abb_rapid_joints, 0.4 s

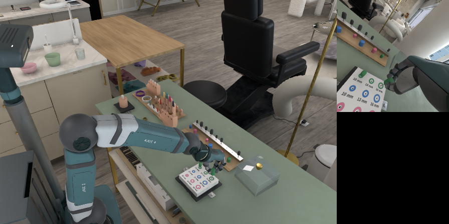R joints -4 1 122 18 0, 542 46 86, 4 0 -100, 100 7 4, 10, tips 15 34 124, 24 59 126, 6 59 125. Torso joints 476. Camera 160 -538 870, 26 76 -59, 94 -33 -1
MoveAbsJ [-3.7,1.0,121.6,18.1,-0.1], vmax, fine, tool0;
g_MoveTo 10.5;
Set_thumb [15.0,33.7,124.3];
Set_index [23.9,59.3,125.8];
Set_middle [5.9,59.2,124.9];
Set_torso [476.2];

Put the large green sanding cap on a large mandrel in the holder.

MoveAbsJ [-3.7,2.1,122.8,15.7,-0.1], vmax, fine, tool0;
g_MoveTo 0.0;
Set_thumb [15.7,48.1,119.9];
Set_index [22.3,51.3,123.4];
Set_middle [5.8,52.4,122.1];
